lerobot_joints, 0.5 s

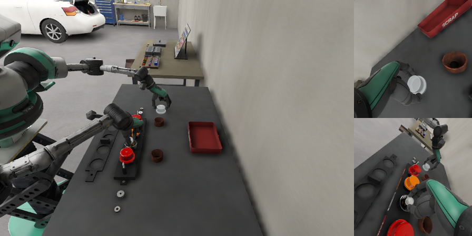R joints 98 40 -86 92 108 -60 -34, 533 -42 77, 1 0 -100, 16 99 0, 15, tips 15 32 124, 24 64 125, 6 61 126, -10 43 55, -22 42 50. L joints 77 55 -64 89 57 -65 34, 642 287 31, -1 0 -100, -100 0 1, 52, tips 15 -13 124, 24 -79 125, 7 -80 125, -10 -40 66, -22 -39 59. Torso joints 200. Base. Camera 690 -605 596, 5 81 -58, 100 -2 5
{"right_j1.pos": 98.3, "right_j2.pos": 40.4, "right_j3.pos": -86.0, "right_j4.pos": 92.2, "right_j5.pos": 108.1, "right_j6.pos": -60.4, "right_j7.pos": -34.2, "right_grip.pos": 16, "right_thumb_x.pos": 14.9, "right_thumb_y.pos": 32.3, "right_thumb_z.pos": 124.1, "right_index_x.pos": 24.5, "right_index_y.pos": 64.1, "right_index_z.pos": 125.5, "right_middle_x.pos": 6.0, "right_middle_y.pos": 60.6, "right_middle_z.pos": 125.5, "right_ring_x.pos": -10.3, "right_ring_y.pos": 42.9, "right_ring_z.pos": 55.3, "right_little_x.pos": -22.3, "right_little_y.pos": 41.7, "right_little_z.pos": 50.4, "left_j1.pos": 77.2, "left_j2.pos": 54.5, "left_j3.pos": -64.5, "left_j4.pos": 88.8, "left_j5.pos": 56.9, "left_j6.pos": -64.6, "left_j7.pos": 34.3, "left_grip.pos": 54, "left_thumb_x.pos": 14.8, "left_thumb_y.pos": -13.1, "left_thumb_z.pos": 124.4, "left_index_x.pos": 23.5, "left_index_y.pos": -79.4, "left_index_z.pos": 125.1, "left_middle_x.pos": 6.7, "left_middle_y.pos": -80.2, "left_middle_z.pos": 125.4, "left_ring_x.pos": -9.6, "left_ring_y.pos": -39.8, "left_ring_z.pos": 65.7, "left_little_x.pos": -21.7, "left_little_y.pos": -39.1, "left_little_z.pos": 59.4, "t1.pos": 199.5, "forward.pos": 0.0, "left.pos": 0.0, "turn_left.pos": 0.0}

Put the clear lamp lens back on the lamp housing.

{"right_j1.pos": 97.7, "right_j2.pos": 40.5, "right_j3.pos": -86.2, "right_j4.pos": 92.4, "right_j5.pos": 107.7, "right_j6.pos": -59.9, "right_j7.pos": -34.4, "right_grip.pos": 0, "right_thumb_x.pos": 18.8, "right_thumb_y.pos": 51.3, "right_thumb_z.pos": 117.2, "right_index_x.pos": 21.5, "right_index_y.pos": 48.6, "right_index_z.pos": 120.2, "right_middle_x.pos": 6.1, "right_middle_y.pos": 56.5, "right_middle_z.pos": 124.1, "right_ring_x.pos": -10.5, "right_ring_y.pos": 43.5, "right_ring_z.pos": 55.9, "right_little_x.pos": -21.9, "right_little_y.pos": 41.7, "right_little_z.pos": 50.3, "left_j1.pos": 76.8, "left_j2.pos": 54.6, "left_j3.pos": -64.6, "left_j4.pos": 88.9, "left_j5.pos": 56.5, "left_j6.pos": -64.1, "left_j7.pos": 34.5, "left_grip.pos": 28, "left_thumb_x.pos": 17.2, "left_thumb_y.pos": -47.1, "left_thumb_z.pos": 116.0, "left_index_x.pos": 22.5, "left_index_y.pos": -60.7, "left_index_z.pos": 122.2, "left_middle_x.pos": 5.5, "left_middle_y.pos": -61.9, "left_middle_z.pos": 120.9, "left_ring_x.pos": -9.6, "left_ring_y.pos": -40.0, "left_ring_z.pos": 62.5, "left_little_x.pos": -20.5, "left_little_y.pos": -39.1, "left_little_z.pos": 56.2, "t1.pos": 199.6, "forward.pos": 0.0, "left.pos": 0.1, "turn_left.pos": 0.0}
